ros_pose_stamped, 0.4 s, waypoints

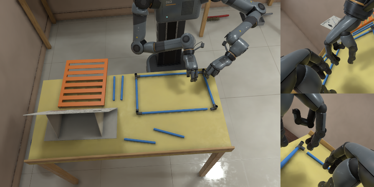R 514 26 873, 38 0 -93, 92 -4 38, 28, tips 17 25 123, 26 69 125, 6 69 125, -13 40 67. L 522 122 895, 19 -34 -92, -46 80 -39, 34, tips 16 -22 123, 26 -73 125, 6 -72 124, -13 -40 67. Base. Camera 1275 -282 2051, -51 -1 -86, 9 99 -6
right_pose: {position: {x: 0.5135, y: 0.0260, z: 0.8725}, orientation: {x: 0.706, y: 0.681, z: 0.138, w: 0.136}}
right_gripper: {position: 0.0276}
right_thumb: {thumb_x: 0.0170, thumb_y: 0.0251, thumb_z: 0.1233}
right_index: {index_x: 0.0255, index_y: 0.0693, index_z: 0.1249}
right_middle: {middle_x: 0.0056, middle_y: 0.0692, middle_z: 0.1246}
right_ring: {ring_x: -0.0131, ring_y: 0.0402, ring_z: 0.0667}
left_pose: {position: {x: 0.5215, y: 0.1217, z: 0.8948}, orientation: {x: -0.251, y: 0.947, z: -0.195, w: 0.049}}
left_gripper: {position: 0.0343}
left_thumb: {thumb_x: 0.0164, thumb_y: -0.0216, thumb_z: 0.1233}
left_index: {index_x: 0.0259, index_y: -0.0727, index_z: 0.1251}
left_middle: {middle_x: 0.0056, middle_y: -0.0721, middle_z: 0.1244}
left_ring: {ring_x: -0.0131, ring_y: -0.0404, ring_z: 0.0665}
base: {forward: 0.0000, left: 0.0000, turn_left: 0.000}

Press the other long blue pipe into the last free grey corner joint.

right_pose: {position: {x: 0.5801, y: 0.0246, z: 0.8745}, orientation: {x: 0.705, y: 0.679, z: 0.148, w: 0.143}}
right_gripper: {position: 0.0290}
right_thumb: {thumb_x: 0.0171, thumb_y: 0.0238, thumb_z: 0.1235}
right_index: {index_x: 0.0255, index_y: 0.0698, index_z: 0.1245}
right_middle: {middle_x: 0.0056, middle_y: 0.0693, middle_z: 0.1249}
right_ring: {ring_x: -0.0131, ring_y: 0.0403, ring_z: 0.0671}
left_pose: {position: {x: 0.5899, y: 0.1223, z: 0.8966}, orientation: {x: -0.250, y: 0.945, z: -0.205, w: 0.053}}
left_gripper: {position: 0.0339}
left_thumb: {thumb_x: 0.0170, thumb_y: -0.0209, thumb_z: 0.1229}
left_ring: {ring_x: -0.0134, ring_y: -0.0408, ring_z: 0.0663}
base: {forward: 0.0000, left: 0.0000, turn_left: 0.001}
